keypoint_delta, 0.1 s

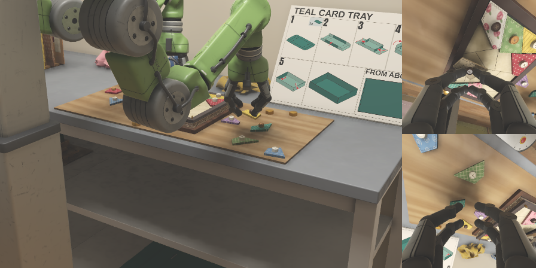R 112 400 1202, 3 94 35, -100 0 9, 21, tips 18 -18 146, 18 18 147, -18 18 146, -18 -18 146. L -81 400 1356, -2 99 -16, 99 0 -11, 11, tips 18 14 146, 18 -12 146, -18 -7 146, -18 7 146. Base. Camera 476, 0 37 93, 100 0 0

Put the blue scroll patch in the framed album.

R537499454489502507481502491i500501499m500500500r500500500 L539500498479499500503500508t500498499i501505499m500502499r500498499 B500500500
